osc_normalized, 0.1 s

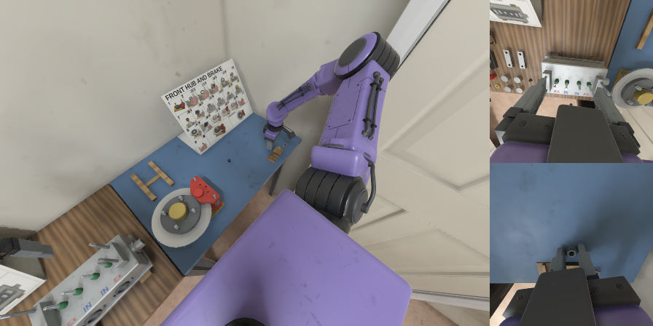R 382 -531 16, 0 0 -100, 25 -97 0, 27. L 448 286 244, 0 0 -100, 0 -100 0, 94. Base. Head -46 56. Camera 99 -51 660, 39 -40 -83, -72 -70 0

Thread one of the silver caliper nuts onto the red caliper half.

[0.000, 0.000, 0.000, 0.000, 0.000, 0.000, 0.97, 0.000, 0.000, 0.000, 0.000, 0.000, 0.000, -1.00, 0.000, 0.000, 0.000, 0.000, 0.000]
